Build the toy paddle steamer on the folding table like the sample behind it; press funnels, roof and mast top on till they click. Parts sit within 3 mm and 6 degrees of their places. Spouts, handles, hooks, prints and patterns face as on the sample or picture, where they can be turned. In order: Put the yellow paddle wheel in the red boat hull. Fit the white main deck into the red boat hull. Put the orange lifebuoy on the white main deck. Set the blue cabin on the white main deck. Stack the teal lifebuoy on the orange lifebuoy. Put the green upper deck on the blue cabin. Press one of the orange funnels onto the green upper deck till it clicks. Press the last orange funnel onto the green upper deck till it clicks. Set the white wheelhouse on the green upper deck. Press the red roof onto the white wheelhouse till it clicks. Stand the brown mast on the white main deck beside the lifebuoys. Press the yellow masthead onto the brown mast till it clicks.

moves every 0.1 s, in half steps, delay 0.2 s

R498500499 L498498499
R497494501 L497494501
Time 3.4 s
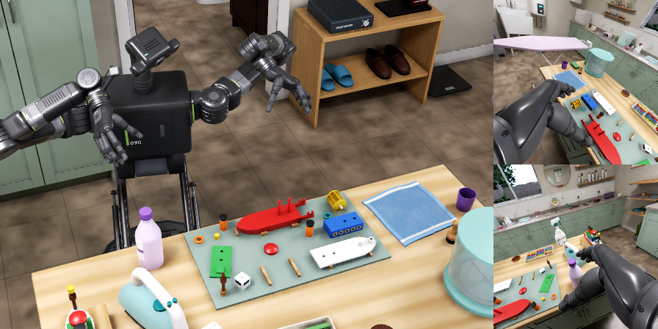C540 R425782606571566476475491404096t515488623i521606624m504606625r487607622l472604602e332782612 L536784655501565424400496495096t515512623i521394624m504394625r487393622l472396602e533789755

R499482502e503488502 L499482502e494480508
R498466503498500499500e501476506 L498468503498500499500e493460514
R498454503e499464512 L498454503e495442516
R496448502e498460513 L496446502e498434511
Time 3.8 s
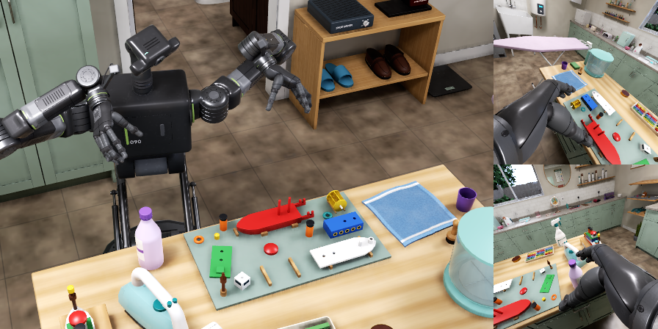C540 R426779606571566475475491404096t515488623i521606624m504606625r487607622l472604602e332782612 L536781655501565424400496495096t515512623i521394624m504394625r487393622l472396602e533788756

R498442499e498456513 L497440501e498432506
R499448497e499458512 L498448496e501438506
R498456496e497462512 L499456494e502444504
R498464496e495466511 L498462496e504450505
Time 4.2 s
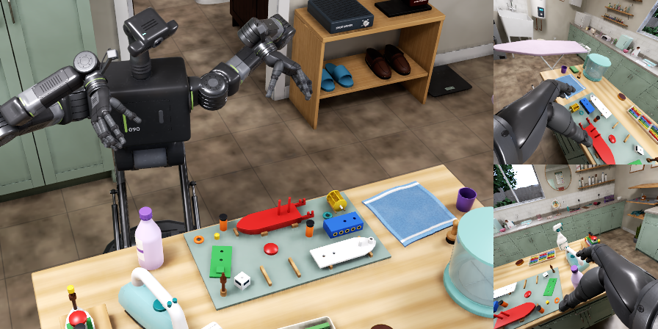C540 R425768607571565475475490404096t515488623i521606624m504606625r487607622l472604602e332773614 L536770656501564423400496495096t515512623i521394624m504394625r487393622l472396602e532775758

R498462496e495464511 L498460496e504448505
R498460496e496464509 L499458497e502446504
R498456496e498460511 L499456497e502444504
R498454496e499460509 L498454496e503444502
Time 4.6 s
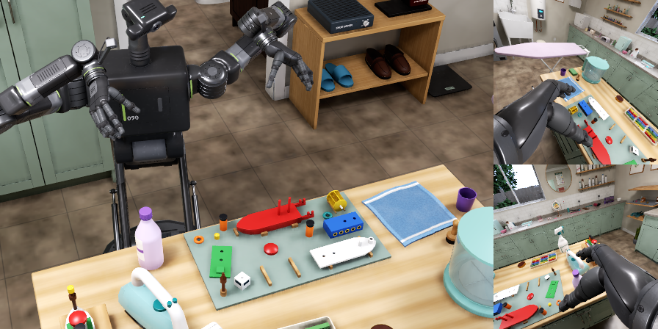C540 R425759607571566475475491404096t515488623i521606624m504606625r487607622l472604602e331765617 L536762656501564423400496496096t515512623i521394624m504394625r487393622l472396602e532764759

R499456494e499460509 L499454494e503444499
R499460494e498462506 L499456494e503446499
R499464494502500501500e498464506 L499462494502500501500e504448501
R499470494e497468505 L497470493e504454501
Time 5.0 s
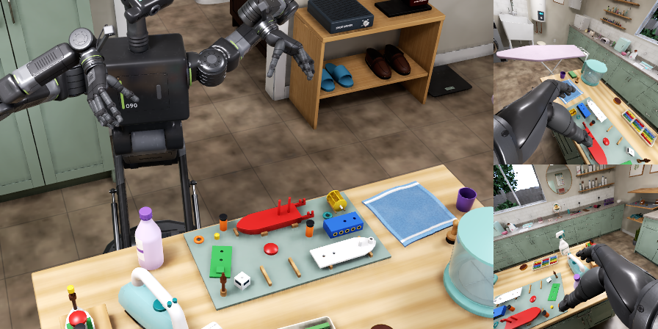C540 R425750607571566475475491404096t515488623i521606624m504606625r487607622l472604602e331757619 L536752656501564424400496495096t515512623i521394624m504394625r487393622l472396602e533752760

R499482494e499480502 L499482494e503470499
R499496494
hold
hold
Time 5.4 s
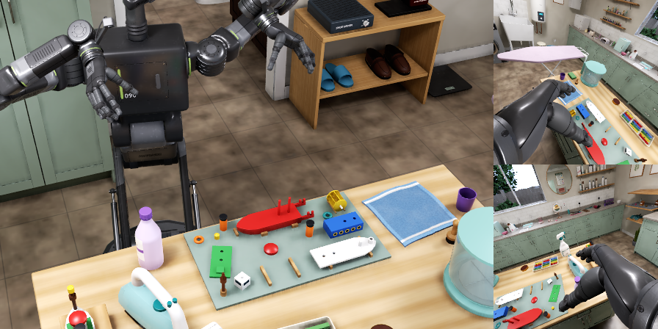C540 R425745606571566475475491404096t515488623i521606624m504606625r487607622l472604602e330751620 L536747655501565424400496495096t515512623i521394624m504394625r487393622l472396602e534743760

hold
hold
hold
B500505502
L498498496 B500514507
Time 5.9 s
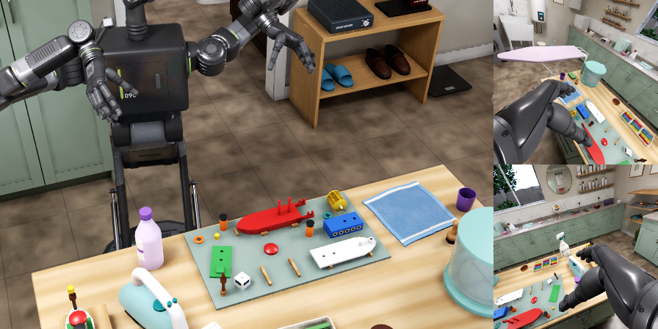C540 R425745606571566475475491404096t515488623i521606624m504606625r487607622l472604602e331751619 L536747655501565424400496495096t515512623i521394624m504394625r487393622l472396602e534743760

B500526513
B500536518
B500545522
B500550525
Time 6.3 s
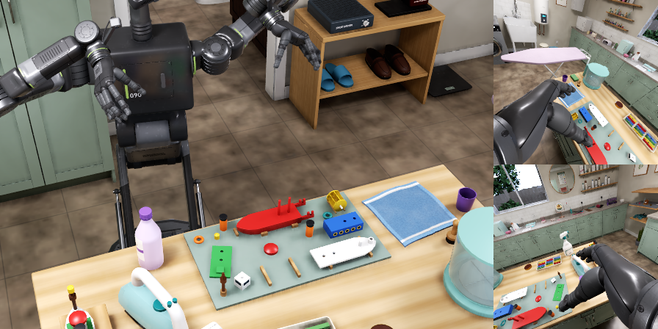C540 R434745607572566477477491403096t515488623i521606624m504606625r487607622l472604602e338751619 L543747659503565424400496493096t515512623i521394624m504394625r487393622l472396602e538743763

B500554527
B500555527
B499555527
B499551525
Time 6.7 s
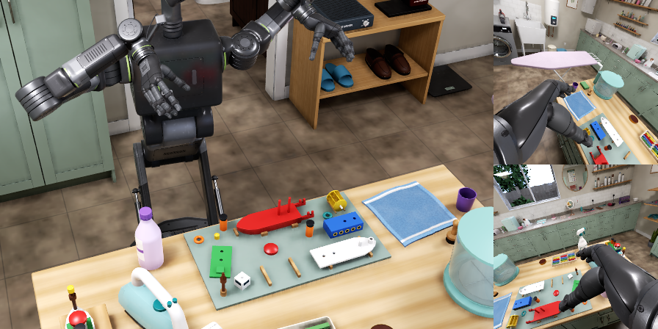C540 R465745613573566483485491402096t515488623i521606624m504606625r487607622l472604602e365751617 L570747673509565424401496485096t515512623i521394624m504394625r487393622l472396602e554743775

B500546523
B500539519
B500529514
B500519509
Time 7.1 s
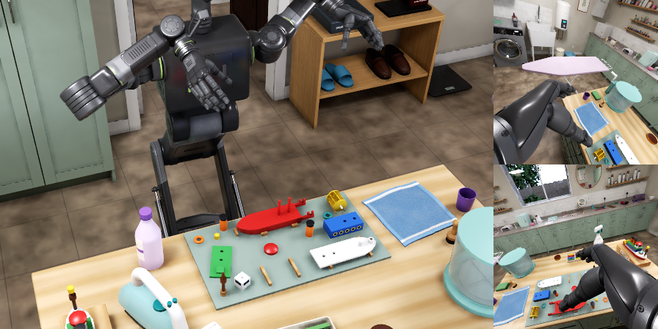C540 R491745620574566488492491401096t515488623i521606624m504606625r487607622l472604602e394751617 L591747687513565425402495479096t515512623i521394624m504394625r487393622l472396602e571743790

B500508505
hold
hold
hold
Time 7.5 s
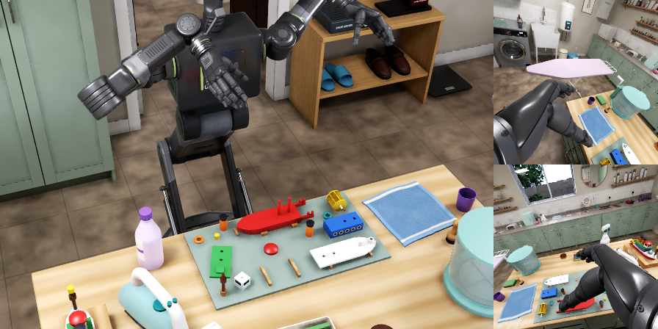C540 R502745624574566490495491401096t515488623i521606624m504606625r487607622l472604602e405751618 L600747694516565426403496475096t515512623i521394624m504394625r487393622l472396602e577742796

hold
hold
hold
hold
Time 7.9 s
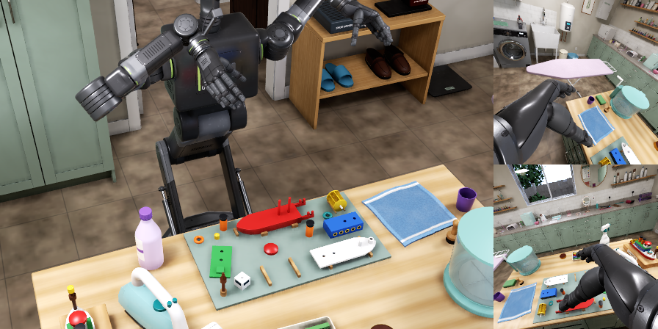C540 R501745624574566490495491401096t515488623i521606624m504606625r487607622l472604602e406751618 L599747694516565426403496475096t515512623i521394624m504394625r487393622l472396602e577743796

hold
hold
R499502497
R502504501504498501500
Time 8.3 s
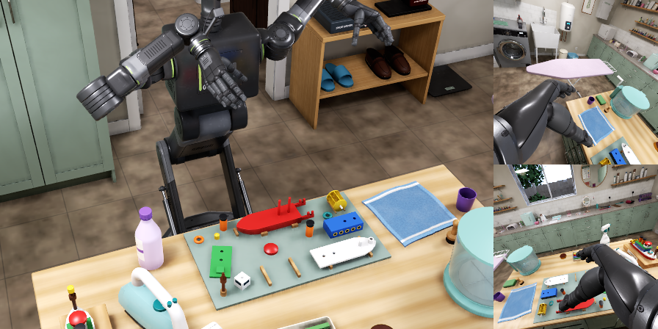C540 R501745624574566490495491401096t515488623i521606624m504606625r487607622l472604602e406751618 L600747694516565426403496475096t515512623i521394624m504394625r487393622l472396602e577743796

R504508505510496499500
R506510509514492497500e493506500
R507514514519490496500e488508499
R507518519526488493500e486508503
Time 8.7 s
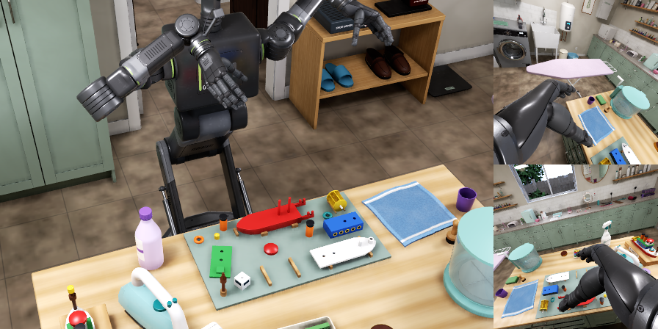C540 R502747625575566494497495400096t515488623i521606624m504606625r487607622l472604602e406751618 L600747694516565426403496475096t515512623i521394624m504394625r487393622l472396602e577743796

R510520525533486493500e483512501
R510518533539484492500e483514501
R508516539543484490500e484516502
R507510543549484487500e482518502
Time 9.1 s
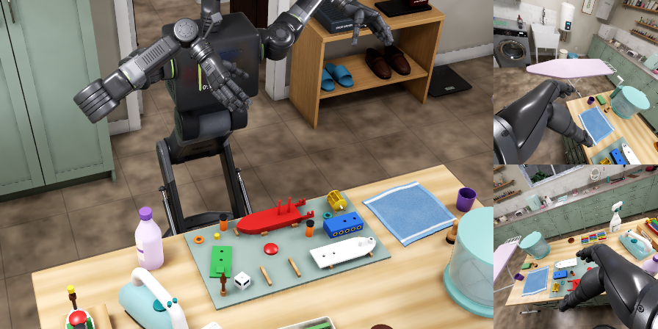C540 R504750631577562514506515401096t515488623i521606624m504606625r487607622l472604602e403753618 L600747694516565426403496475096t515512623i521394624m504394625r487393622l472396602e577743796

R507504548557484487500e480520501
R505492551563484484500e479520503
R500482550570484481500e474520507
R497468548574486479500e471522507
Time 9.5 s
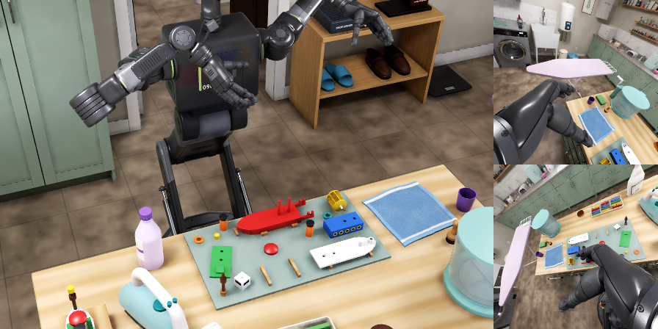C540 R506751642579544543520548415096t515488623i521606624m504606625r487607622l472604602e400756618 L600747694516565426403496475096t515512623i521394624m504394625r487393622l472396602e577743796

R494452542579490478500e474524507
R492438531586492478500e475526505
R488426514593494475500e470526509
R484414495596498475500e466526511
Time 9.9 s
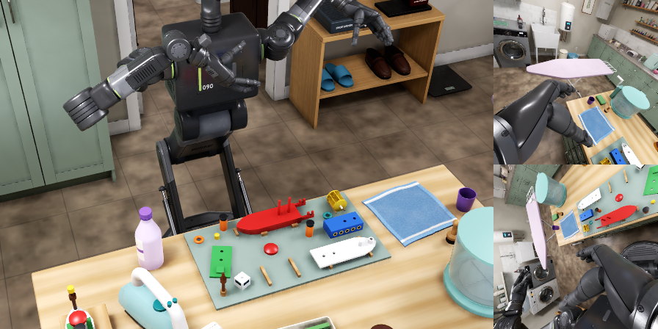C540 R506744652578509562533578446096t515488623i521606624m504606625r487607622l472604602e395761619 L600747694516565426403496475096t515512623i521394624m504394625r487393622l472396602e577743796

R480408472600502475500e468526512
R474404449605504476500e468520515
R470410422608506475500e468526515
R466420399609508476500e471528515
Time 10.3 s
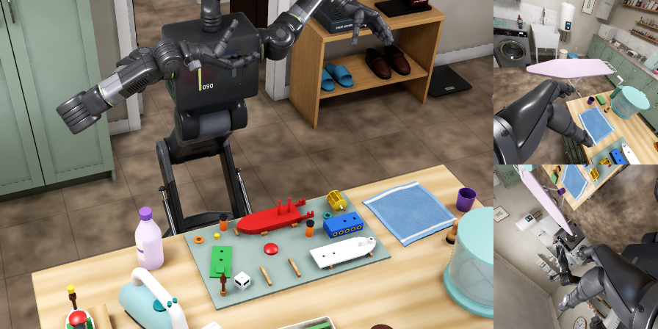C540 R502722651573449545551585514096t515488623i521606624m504606625r487607622l472604602e389765622 L600747694516565426403496475096t515512623i521394624m504394625r487393622l472396602e577743796

R462434376611512477500e469522518
R457456359613514479500e468522520
R453480347611516480500e471522519
R447506340613516481500e472520520
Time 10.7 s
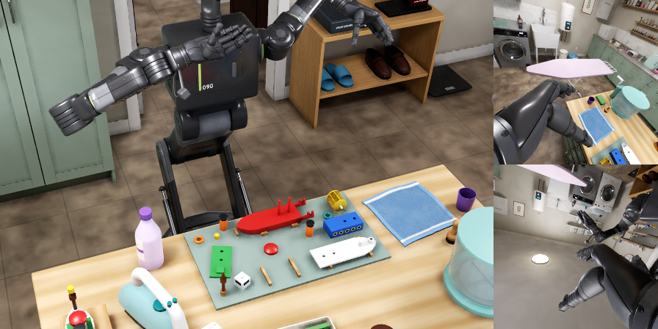C540 R495706627564424487565544562096t515488623i521606624m504606625r487607622l472604602e382770625 L600747694516565426403496475096t515512623i521394624m504394625r487393622l472396602e577743796

R445532344609518484500e467516524
R443556354606518484500e470514523
R442580366605518486500e470514523
R441596382603518486500e473514523
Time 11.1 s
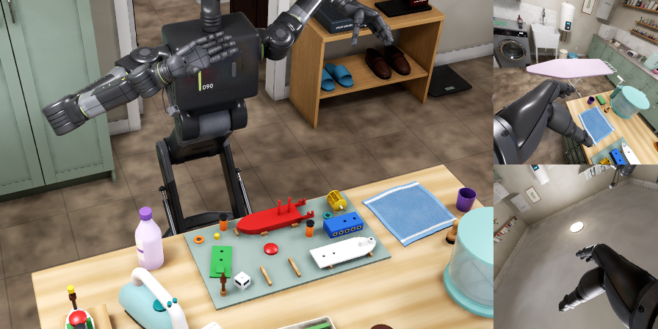C540 R483709593549452428575481564096t515488623i521606624m504606625r487607622l472604602e376773630 L600747694516565426403496475096t515512623i521394624m504394625r487393622l472396602e577743796

R441608404598518490500e476510522
R444614425594518492500e476510522
R447620446591516493500e478506522
R451614465585516494500e480502520
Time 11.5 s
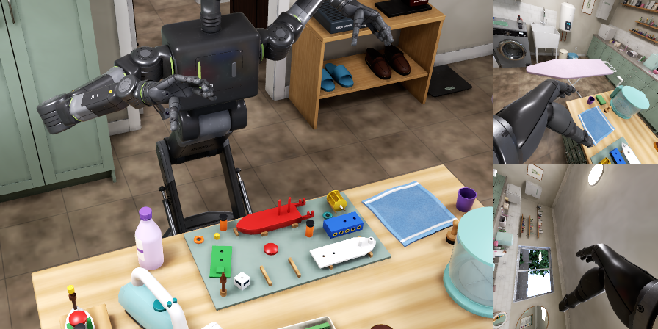C540 R470732570537510408577440524096t515488623i521606624m504606625r487607622l472604602e370775634 L600747694516565426403496475096t515512623i521394624m504394625r487393622l472396602e577743796

R454610482579514497500e483500518
R457604496573512498500e483502518
R462590511567512496500e482500519
R466582518562510498500e487500516
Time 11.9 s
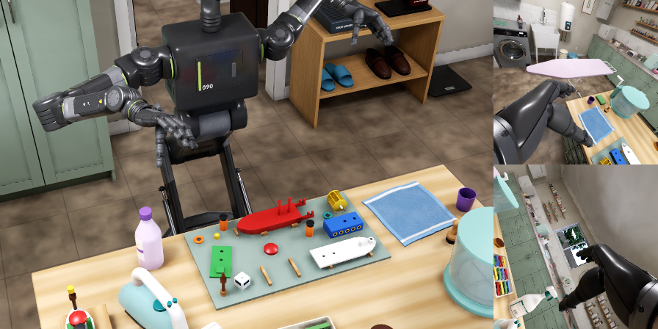C540 R460758565529560426574437478096t515488623i521606624m504606625r487607622l472604602e366776639 L599747694516565426403496475096t515512623i521394624m504394625r487393622l472396602e577743796

R471568522553508499500
R476560522548506500500
R480548523540506500500
R483538522533504500500
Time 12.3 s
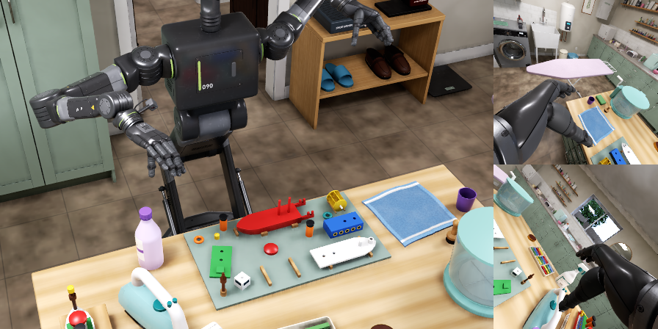C540 R453775570526585454571451449096t515488623i521606624m504606625r487607622l472604602e363776642 L599747694516565426403496475096t515512623i521394624m504394625r487393622l472396602e577743796

R488528518526502500500
R492518512519502500500
R496510507512502501500
hold
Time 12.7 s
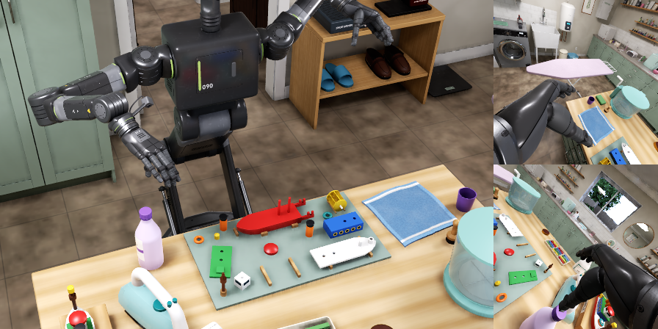C540 R449783576526593474569463438096t515488623i521606624m504606625r487607622l472604602e361776644 L599747694516565426403496475096t515512623i521394624m504394625r487393622l472396602e577743796

hold
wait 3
R503500495
hold
hold
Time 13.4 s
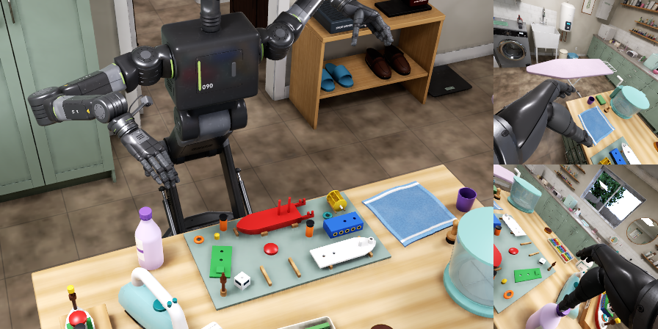C540 R449783577525594477569466436096t515488623i521606624m504606625r487607622l472604602e361776645 L599747694516565426403496475096t515512623i521394624m504394625r487393622l472396602e577743796

hold
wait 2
Li501500500m501500500r500516501l500505502
Li502500500r500543492l502529507
Lm502500500r502562465l506558491
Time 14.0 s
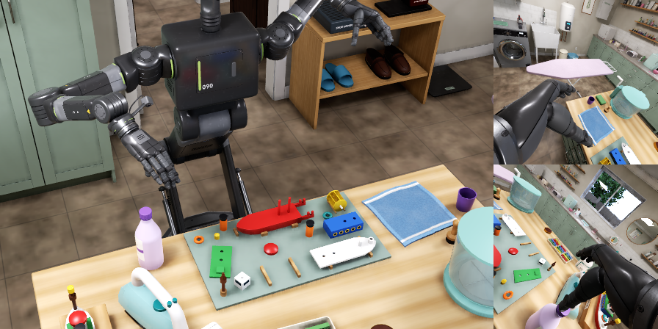C540 R449783576525594477569466436096t515488623i521606624m504606625r487607622l472604602e361776644 L599747694516565426403496475096t515512623i521394624m504394625r487394622l472396602e577743796

Li502500500r503549448l507559463
Ll505534455
Lr501504479l501508466
Ll500500489
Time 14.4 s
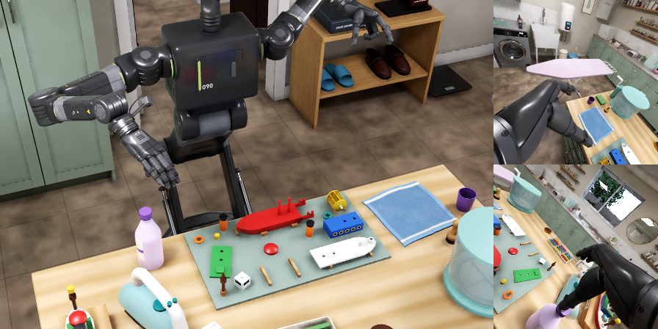C540 R449783576525594477569466436096t515488623i521606624m504606625r487607622l472604602e361776644 L599747694516565426403496475096t515512623i523395624m506394625r490460580l479460583e577743796

L502502497t500499500i500504501m500502500r500499495l500499495
L498518482506510502500t500493501i500510501m500507500
L493542464513520502500t500489501i500514501m500512500
L487570443521534502500t500485501i500512500m500512500
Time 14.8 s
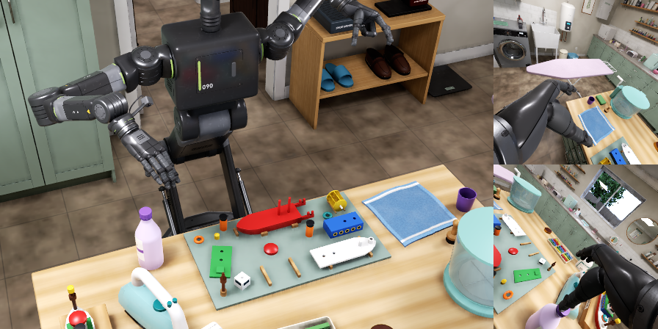C540 R449783576525594477569466436096t515488623i521606624m504606625r487607622l472604602e361776644 L599748693516565426403496476096t515511623i524397625m506395625r490460567l478461561e577743796

L484590427525544502500t500487500i500510500m500512500
L479600419527548499500t500495500i500504500m500506500
L476602417528548497500t500495500i500503500m500505500
L477594422525546495500t500495500i500501500m500501500
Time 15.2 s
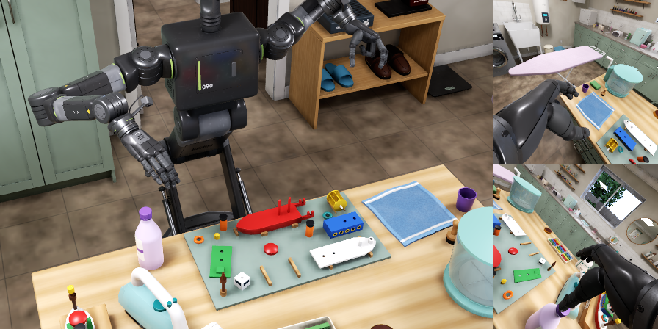C540 R449783576525594477569466436096t515488623i521606624m504606625r487607622l472604602e361776644 L595763682497576435400496501069t515495624i524413626m506410625r490460566l478461560e585745790

L479582431523540494500t500489500i500504500m500503500r500500499l501500499
L480572439520536492500t500499500i500500499m500501500r500500501l501500500
L484558451516528494500i500500499m500502500r500500501e552574424
L490544465511522495500i500499500
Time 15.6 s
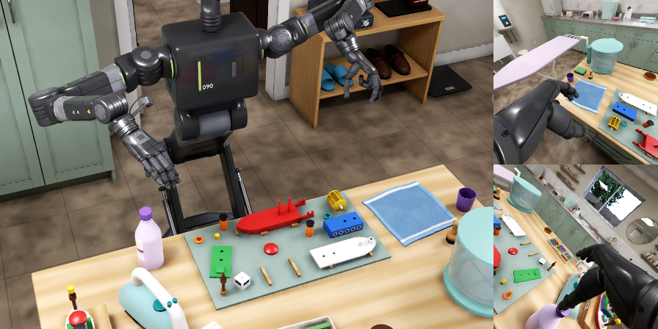C540 R449784576525594477569466436096t515488623i521606624m504606625r487607622l472604602e361776644 L590783667482587454405497531059t515488624i524416626m506413625r490460565l479461559e599751774

L493536471508516496500
L492532473509516494500e493434481
L488534471509516494500e491422477
L488540468509520494500e485418464
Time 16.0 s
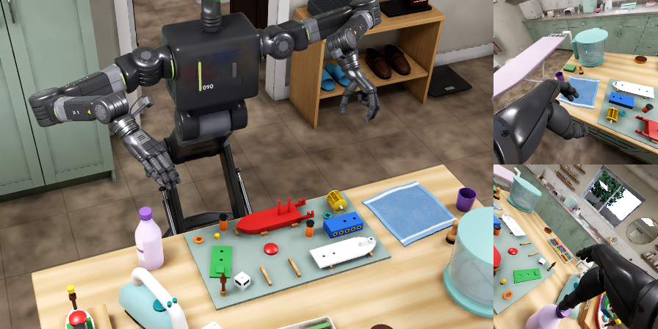C540 R449783576525594477569466436096t515488623i521606624m504606625r487607622l472604602e361776644 L588792660479591464411498545062t515491624i524415625m506414625r490460567l479461560e606758763

L484560451511528491500e481402430
L481580435517538485500e486412387
L474596423519546482500e491442357
L470604418519550479500
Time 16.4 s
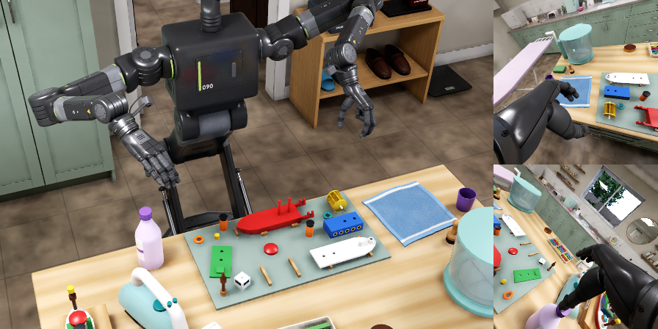C540 R449783576525594477569466436096t515488623i521606624m504606625r487607622l472604602e361776644 L585803653480595475420499560062t515492624i524415625m506414625r490460567l479461560e603739754

L469606417517550478500
R500498500 L468604421514548476500
L472590434510542478500e487540381
L478570450507534483500e495548417
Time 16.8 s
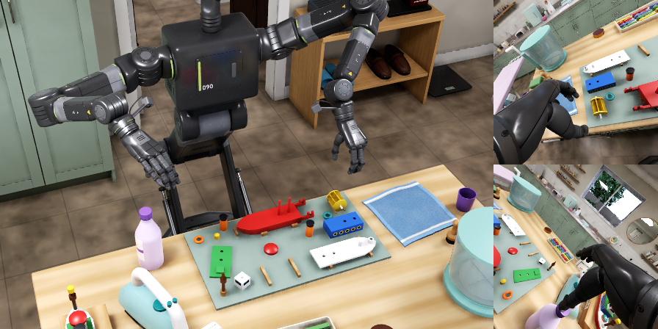C540 R449784576525594477569466436096t515488623i521606624m504606625r487607622l472604602e361776644 L579824636490599495446499584062t515492624i524415625m506414625r490460567l479461560e600731722

L491540470502520489500
L499512490499508494500
L502500501
hold
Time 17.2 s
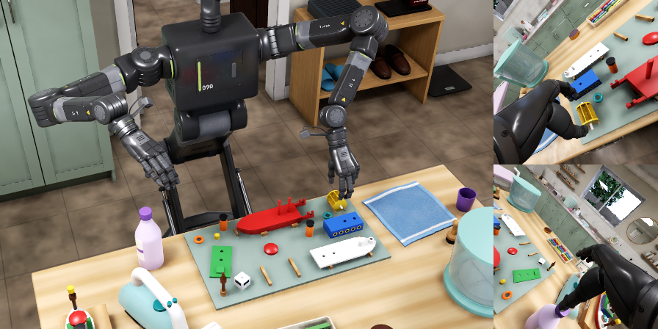C540 R449784575525594477569466436096t515488623i521606624m504606625r487607622l472604602e361776644 L575837627500600501464499593062t515492624i524415625m506414625r490460567l479461560e598739703

hold
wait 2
L503496502
hold
L502496504
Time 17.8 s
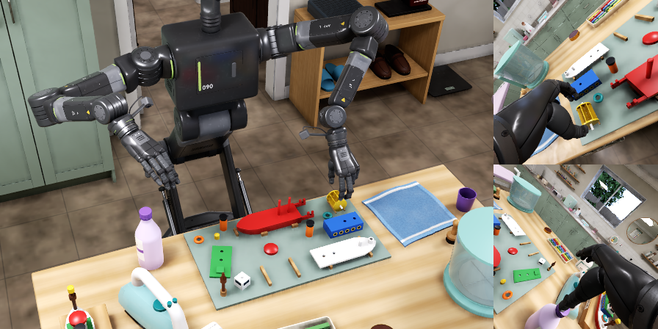C540 R449784576525594477569466436096t515488623i521606624m504606625r487607622l472604602e361776644 L575837627500600500464500593062t515492624i524415625m506414625r490460567l479461560e598739703

hold
hold
hold
L502518501
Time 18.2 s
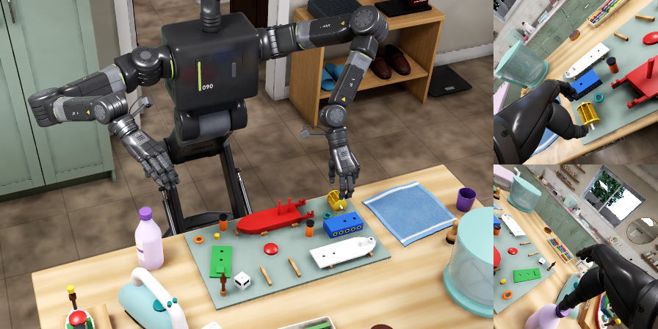C540 R449784576525594477569466436096t515488623i521606624m504606625r487607622l472604602e361776644 L575837627500600500464500593062t515492624i524415625m506414625r490460567l479461560e598739703

L503534502t500498500i500502500m500503500
L503538502t500494500i500503500r500500499l500500499
L503530502t500498500i500502500m500502500l500500499
L501518503t500494500i500503500m500503500
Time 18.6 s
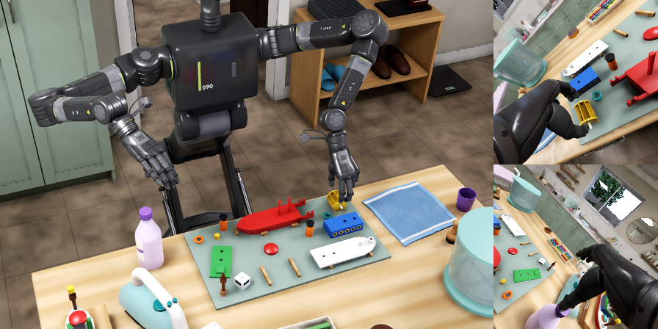C540 R449784576525594477569466436096t515488623i521606624m504606625r487607622l472604602e361776644 L576842627500600500464500593060t515491624i524416625m506416625r490460567l479461560e599741702

L501506503502500501500t500501500i500501500m500501500l500500501
Li500499500l500500501
L502496501500500500500t500498500i500503500m500503500
Lt500492500i500509500m500508500
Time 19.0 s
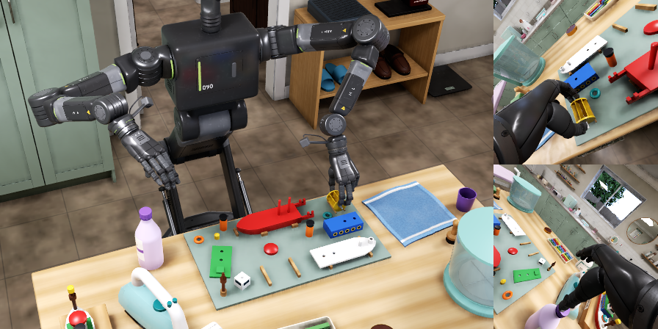C540 R449784576525594477569466436096t515488623i521606624m504606625r487607622l472604602e361776644 L576845627500600500464500593053t515486624i524418625m506418625r490460566l479461559e600745701

Lt500498500i500501500m500501500
Lt500491499i500504500m500504499r500500499l500500499
Lt501484497i499506499m500507498r500500497l500500497
Lt502478495i499511498m500511497l501500497
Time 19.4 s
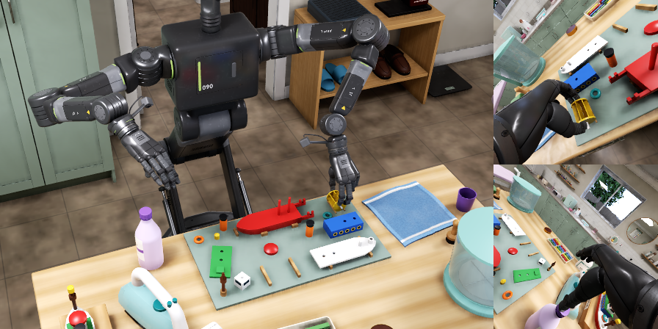C540 R449784576525594477569466436096t515488623i521606624m504606625r487607622l472604602e361776644 L576845627500600500464500593048t515485625i524422626m506422626r490460566l479461560e599744701

L499496502t501480496r500500497
L496484499t501479496i499512498m500512497r500500497l501499498
L489468498l501500498
L472458491r500500497l500500498
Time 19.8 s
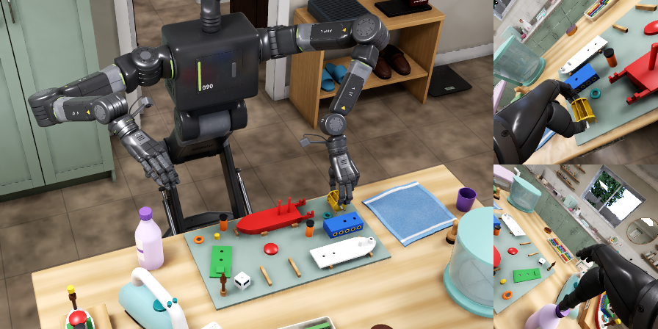C540 R449784576525594477569466436096t515488623i521606624m504606625r487607622l472604602e361776644 L576844627500600501464499593044t515481624i524423625m506423625r490460562l479461557e599744701

L452454482r500500497l500500498e481480482
L429458473e479492470
L417466469r500499498l500499498e482508462
L421478471e478514454
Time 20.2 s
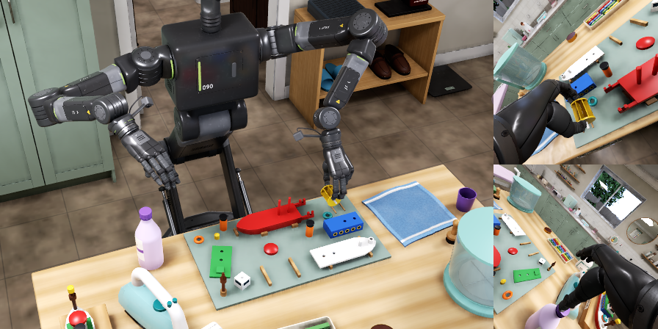C540 R449784576525594477569466436096t515488623i521606624m504606625r487607622l472604602e361776644 L569836624500600500464500593044t515482624i524423625m506423625r490460559l479460554e597740699

L434490476e484526458
L455502485r499499499l500499498e495534471
L477510492e502536482
L492508497
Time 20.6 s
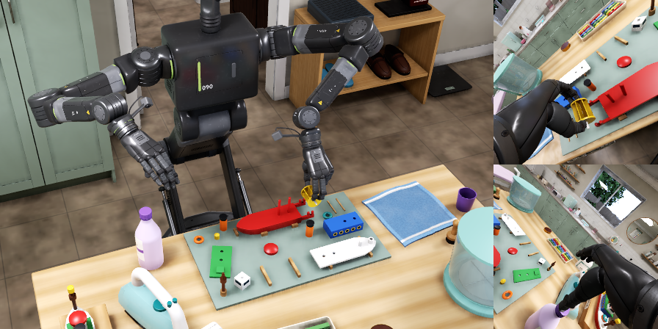C540 R449784576525594477569466436096t515488623i521606624m504606625r487607622l472604602e361776644 L554832619500600501464499593044t515482624i524423625m506423625r491459558l479459553e593742691

Lr500499499
L501498503
hold
hold
hold
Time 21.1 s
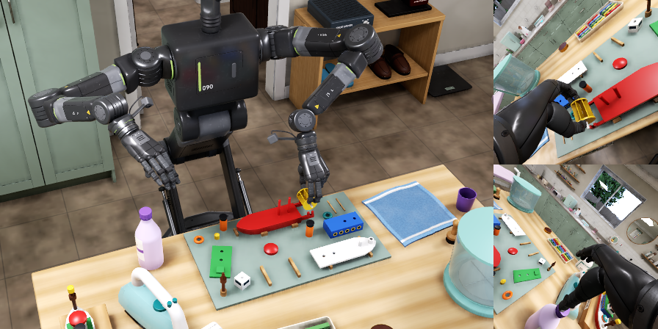C540 R449784576525594477569466436096t515488623i521606624m504606625r487607622l472604602e361776644 L551834618500600500464500593044t515482624i524423625m506423625r490458556l478459551e593747688

L502502504
L502504504500498500500
L502506504
L502506504
L502504504
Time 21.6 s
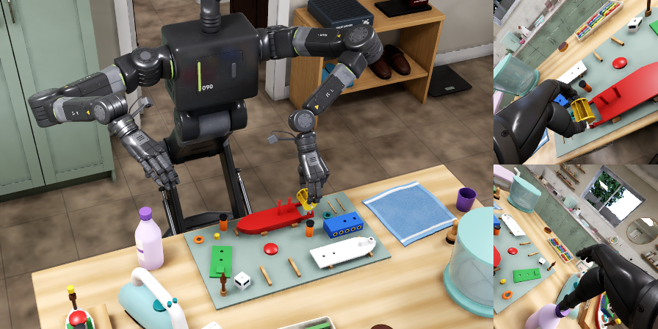C540 R449784576525594477569466436096t515488623i521606624m504606625r487607622l472604602e361776644 L551835618500600501464499593044t515482624i524423625m506423625r490458556l478459551e593747688

hold
hold
L502492501
L502488501499502502500
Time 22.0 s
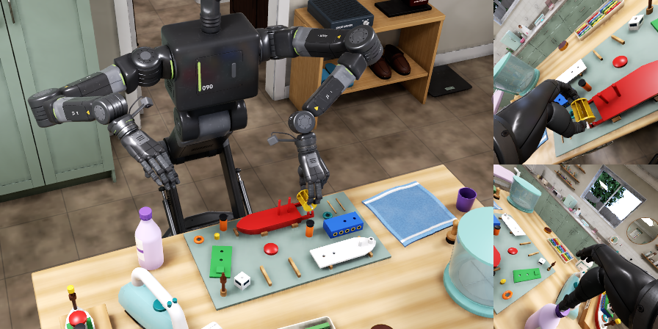C540 R449784576525594477569466436096t515488623i521606624m504606625r487607622l472604602e361776644 L551836618500600501463499593044t515482624i524423625m506423625r490458556l478459551e593748688

L500488500
hold
hold
hold
